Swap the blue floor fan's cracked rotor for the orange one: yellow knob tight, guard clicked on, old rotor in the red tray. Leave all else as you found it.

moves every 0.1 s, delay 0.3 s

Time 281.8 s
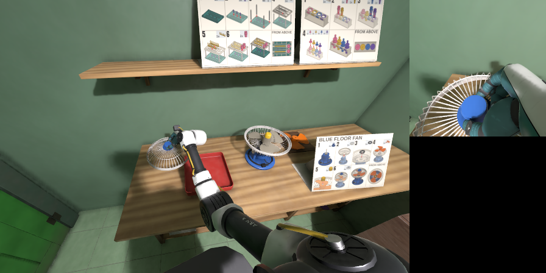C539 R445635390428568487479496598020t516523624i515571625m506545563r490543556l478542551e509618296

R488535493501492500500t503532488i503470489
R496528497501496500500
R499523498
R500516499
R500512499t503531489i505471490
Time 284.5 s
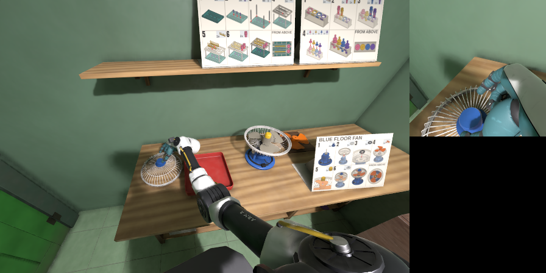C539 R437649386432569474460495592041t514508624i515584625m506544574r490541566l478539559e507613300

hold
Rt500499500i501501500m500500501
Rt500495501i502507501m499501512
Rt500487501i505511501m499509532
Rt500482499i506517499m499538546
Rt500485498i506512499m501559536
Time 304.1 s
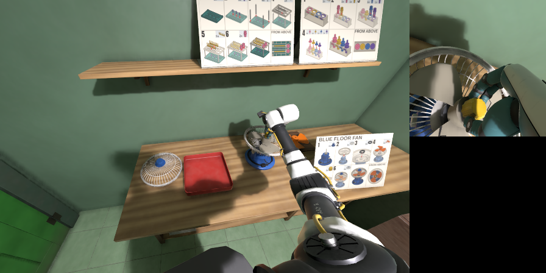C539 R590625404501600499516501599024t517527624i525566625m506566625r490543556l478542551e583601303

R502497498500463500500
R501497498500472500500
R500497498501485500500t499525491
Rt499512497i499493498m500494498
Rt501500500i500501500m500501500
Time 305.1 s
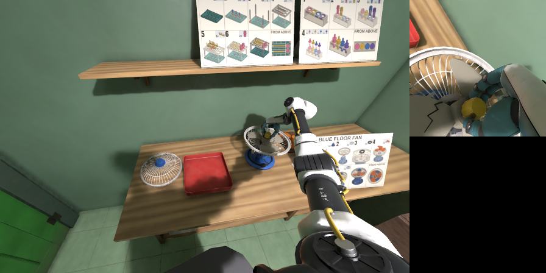C540 R591625404500600500438500579028t517525624i524568625m506568625r490543556l478542551e582588311

R497498499500543500500i499500500r500499502l500499501
R498499499500548500500r500498506l501498505
R498499499500554500500r500498504l501499504
R499499500500556500500r500499506l501499506
R498499499500557500500r500499505
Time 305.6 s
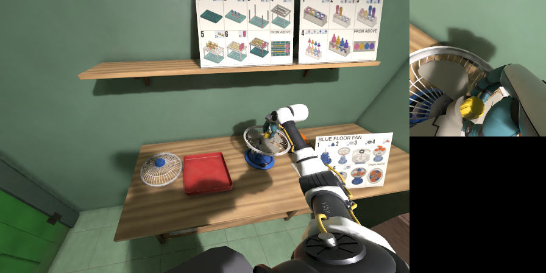C539 R590624404500600500500500600036t516522624i524572625m506572625r490543556l478541551e585598303

R498499499500554499500r500499505l500499504
R498498499499551499500r500500502l500500502
R498498498499542500500r500500501
R498498498499529500500
R499499497499521500500
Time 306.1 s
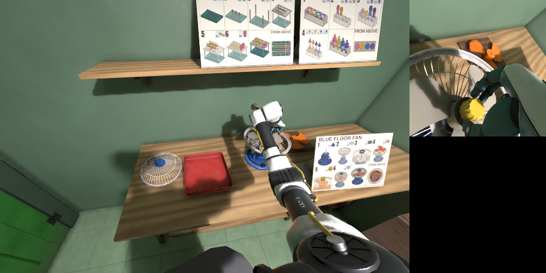C539 R591625404499600501583500556036t516521624i523572625m506572625r490540565l479539559e563603312

R499498497499519500500
R499498498500518500500
R498498499500518500500
R499498498500514499500t499504500i500495500m500495500
R498497497500508499500
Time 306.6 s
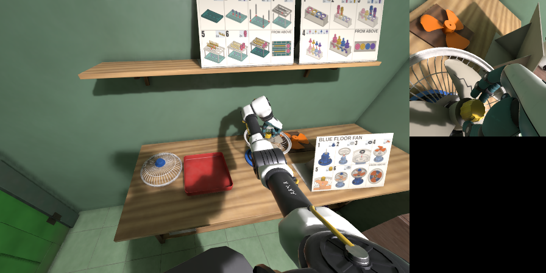C540 R591625403500600500600500505036t516521624i523572625m506572625r490540566l478539560e550590323

Rt500504500i500495500m500495500
Rt500498500i500495500m500495500
Rt501507499i500497499m500497499
Rt502520494i499492497m500492496r500500497l501500498
Rt503532488i498488495m500488494
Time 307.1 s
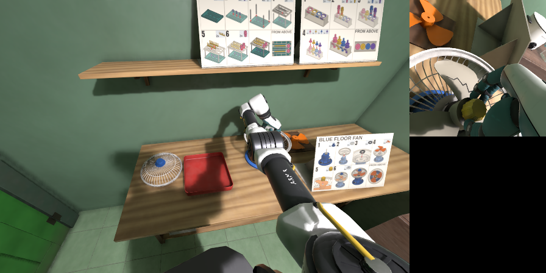C540 R591625404500600500599500485028t515524624i524567625m506568625r490540566l478539560e546577328

R500497497500497500500t503531489i498487496m500487495r500500497l501500497
R500497497500490500500t503530489i498486496m500486495r500500497
R500497497500485500500l501500497
R500497497500483500500t503533487i498484495m499484493r500500497
R500497497500483500500l500500498
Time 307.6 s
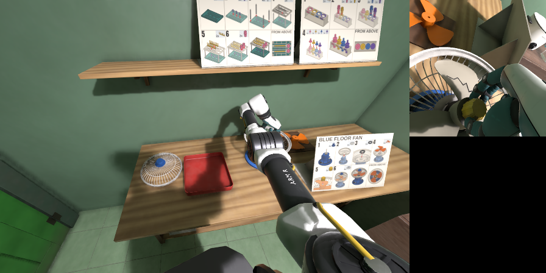C540 R591625404500600500599500487024t515527624i524565625m506566625r490540563l479539557e546578328

R500497497500483500500t502534486r500501497l500500498
R500497497500482500500t501529489i498486495m500487494l500501498
R500497497500472500500t501527490i498487496m500488495r500501498l500501498
R501497497500460500500t501525491i498488496m500489495r500501498
R501497497500451500500t500524492i498489497m500489496l500501499
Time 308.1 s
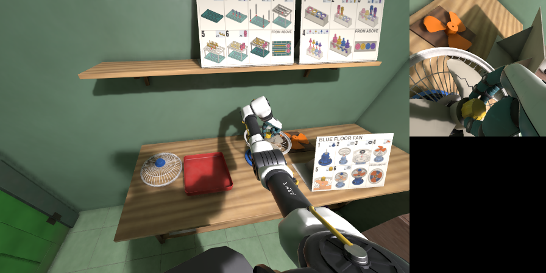C540 R591625403500600500599500515023t516527624i524565625m505565625r490540559l479539554e552593321

R501497497500446501500t500523493m500490496r500501499
R501498498500443501500i498489497r500501499l500501499
R500498498500442500500t499522493m500490496r499502499
R500497497501446500500t499521493m500491496
R500497498501451501500m500490496
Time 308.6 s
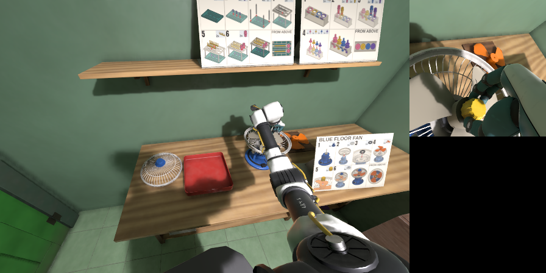C540 R591625403500600500565500576024t517527624i524565625m506565625r490542556l478541551e570604308

R500498498500455501500t499523492i498488496m500488495
R500497498500459500500t500526491i497486495m499487494
R501497498500462500500m499486494
R501497498500465500500t501527490i497485495
R500497498501474501500t500528489
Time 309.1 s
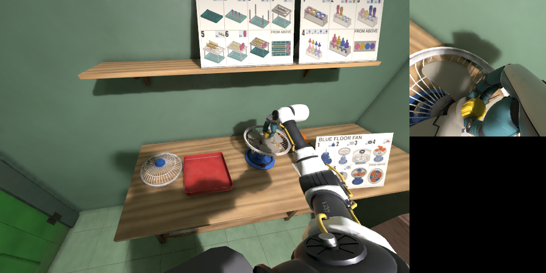C539 R590625404500600500479500598024t516527624i524566625m506566625r489543556l478542551e586596303

R500497498501486501500t500527490
Rt500513496i499493498m500494498
R500497498500500499500t500499500i500501500m500501500
R501497498500510499500t500498500i500502500m500502500
R501498498500523500500t500496500i500504500m500504500
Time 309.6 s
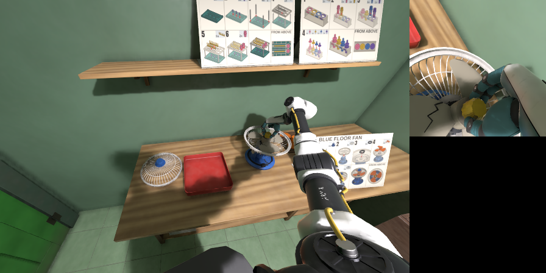C540 R590625404500600500434500575023t516527624i523566625m506566625r489543556l478542551e581586313

R500498497500531500500t500496500i500504500m500504500
R499498497500535500500t500497500m500502500
R497498498501539500500
R497498498501542500500m500501500r500498502l500499502
R498498499500547501500t499499500r500498504l500499504
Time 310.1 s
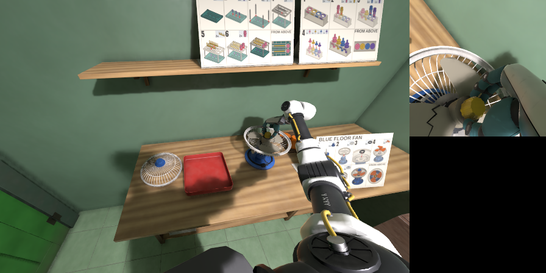C540 R591625404500600500455501590032t516523624i524571625m506570625r489543556l478542551e585592307

R499499499500553501500l501497504
R498499500500556500500m501501500r500499506l501499505
R498499499500557500500
R498498499499555500500r500499505l501500503
R498498499499552499500r500500502
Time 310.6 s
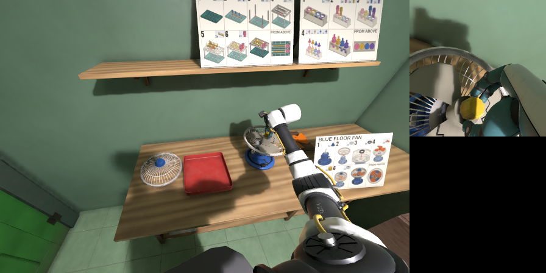C539 R591624404499600500532500595035t516521624i524572625m506572625r490541559l478540554e580602304

R498498498499544499500r500500502l500500502
R498498498499532499500l500500501
R499498498499523500500
R499498498499519500500
R499498498500518500500
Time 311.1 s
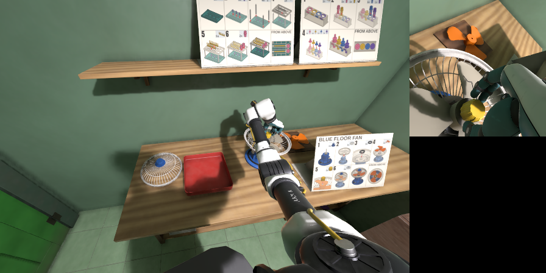C540 R591624404500600501595500531036t515521624i524572625m507573625r490540565l479539559e556598318

R499498498500519500500
R499498497500516500500t500508500i500495500m500495500
R498497497500509500500t500509500
Rt500499500i500495500m500495500
Ri500495500m500495500
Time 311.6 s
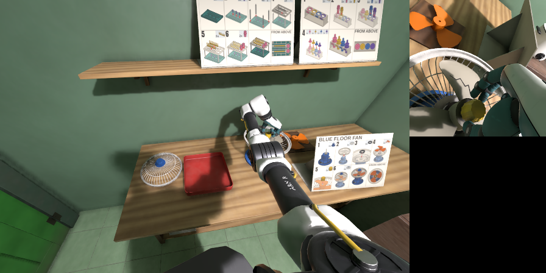C540 R591625404500600500600500493036t515521624i524572625m507573625r490540566l478539559e548583326

Rt501513497i499494498m499495498r500500499
Rt503531490i498487495m499488494r500500497l501500498
Rt505545480i497481492m499482491
R500498497500498500500i497479492m499481491r500500497l501500497
R500498496500492500500t505542480m499480491r500500497
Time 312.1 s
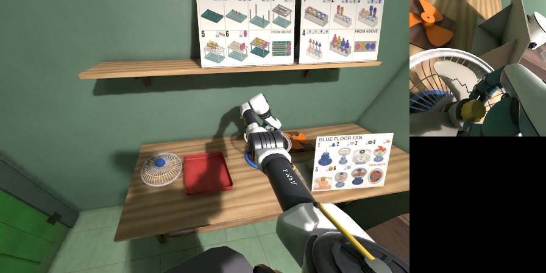C540 R591624404500600500599500485027t515523624i524565625m506566625r490540566l478539559e546577328

R500497496500486500500t504541481m500481491l501500497
R500498496500483500500t503537484i498481493m501483493r500500497
R500498496500482500500t501534486i498483494m500485494l500500498
R500498497500482500500t500531489i498485495m499487495r500501497l500500498
R500498497500482499500t499528490i497486496m500488495l500501498
